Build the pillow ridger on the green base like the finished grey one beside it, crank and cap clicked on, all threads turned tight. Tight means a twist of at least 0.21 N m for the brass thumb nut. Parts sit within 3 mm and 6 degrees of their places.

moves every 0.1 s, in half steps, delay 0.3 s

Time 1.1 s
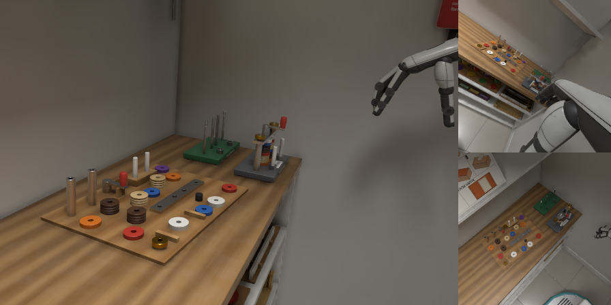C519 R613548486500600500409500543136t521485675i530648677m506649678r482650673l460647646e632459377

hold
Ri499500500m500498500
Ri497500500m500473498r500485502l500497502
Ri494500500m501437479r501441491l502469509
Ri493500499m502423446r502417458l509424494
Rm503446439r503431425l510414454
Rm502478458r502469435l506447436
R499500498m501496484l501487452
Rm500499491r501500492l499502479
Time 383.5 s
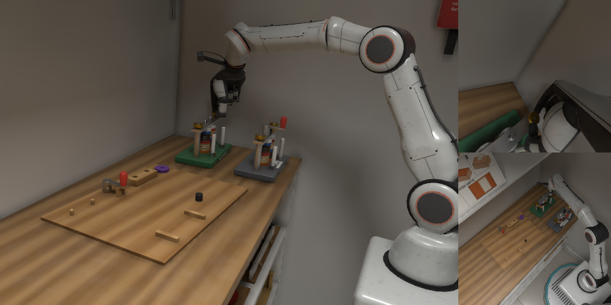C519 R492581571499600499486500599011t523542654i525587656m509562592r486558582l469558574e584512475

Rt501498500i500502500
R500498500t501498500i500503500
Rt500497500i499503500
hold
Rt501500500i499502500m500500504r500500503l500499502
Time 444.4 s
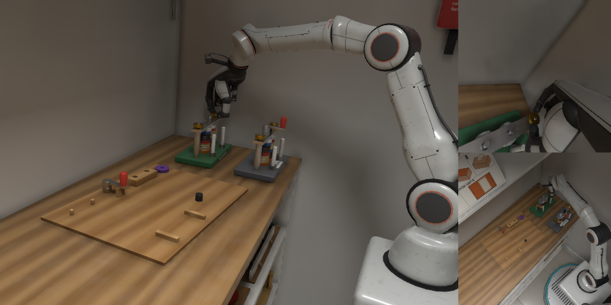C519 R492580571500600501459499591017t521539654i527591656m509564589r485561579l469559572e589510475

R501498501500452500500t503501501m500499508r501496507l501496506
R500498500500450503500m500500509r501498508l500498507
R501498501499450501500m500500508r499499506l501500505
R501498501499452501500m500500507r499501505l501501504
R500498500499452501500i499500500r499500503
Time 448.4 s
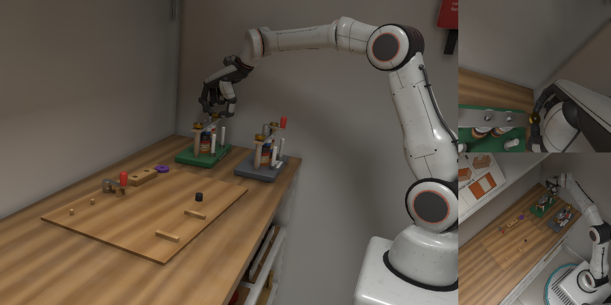C519 R491581571500600500429500571009t518544654i527587656m509563590r486559580l469559573e591510478

hold
Rt506515494i501486494
R498498494t502505498i500495498
Rt500499500i501500500
R499498493t500499500i500501500
Rt501499500i500501500
Rt501498499i500502499
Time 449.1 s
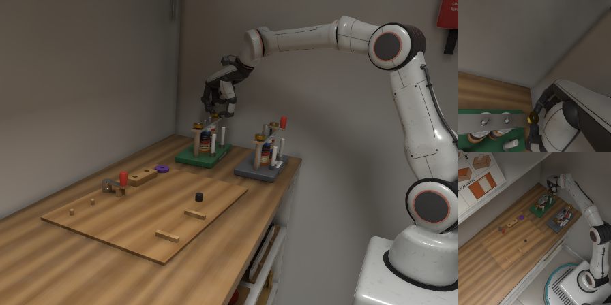C519 R492581571499600501434499575011t521543655i526587656m509564589r485561579l469560572e591509477

Rt501495500i500505499m500499503r500499502l500499502
Rt502495500i498505500m500499508r500500505l500500504
R501498499t503498500i498504500m500499508r500498505l501498505
Rt502501500m500500509r500498509l502497508
Ri499500500m500499508l501497506
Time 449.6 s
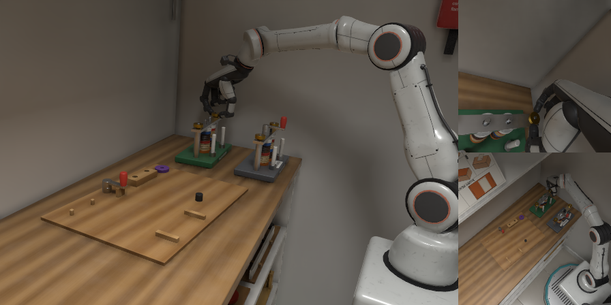C519 R491581571499600501434499575019t521538654i526593656m509563592r486560582l468559574e591509476

Rm500499507r500499507l500499502
Rr500500503l500500502
Rr500500502l501500502
Rm500500501r500499501
Rr500499501l501499502
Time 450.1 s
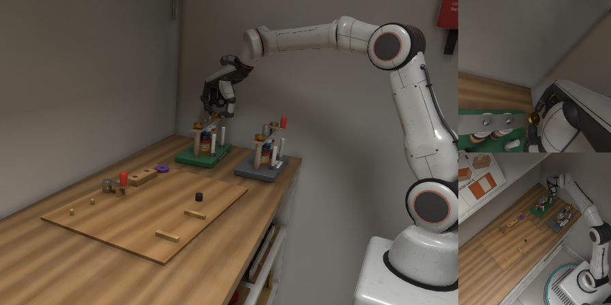C519 R491581571500600500434499575018t524539654i524595656m509562604r486558592l469556581e591509476

R501496499t501502500i500498500
R500482497
R498466491t501509497i501492497m500500497r500501497l500501497
R485460471501494499500t500501500i500498500m499500500r500501500l501500500
R469466444503488497500t500506498i501493498m500500498r500500498l501500498
R457474421506478500500t500497502i500503502m500500502r500500502l500500502
R451484412506470500500t500497501
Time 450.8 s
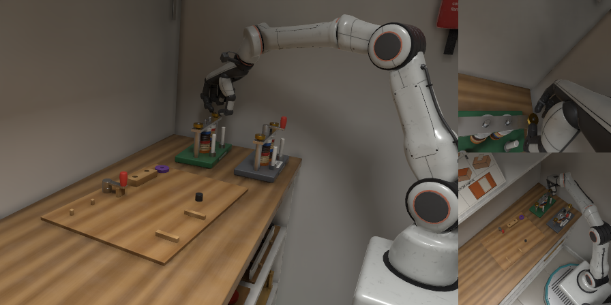C519 R491577570499600500434499575013t524542654i525592656m509562604r486557593l470555584e591509476

R454494415506466500500
R455500419506464500500i499501500
R458502422506464500500
R461502425507464502500
R465506430507464502500
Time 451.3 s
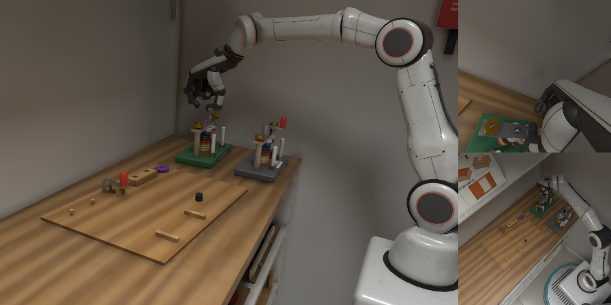C519 R480572550500600506419496558014t524542654i525592657m509561605r486557594l469556585e592506469

R464508433506464500500
R464510433504464502500
R466510437504464502500
R467510439506464500500
R466510437506464500500
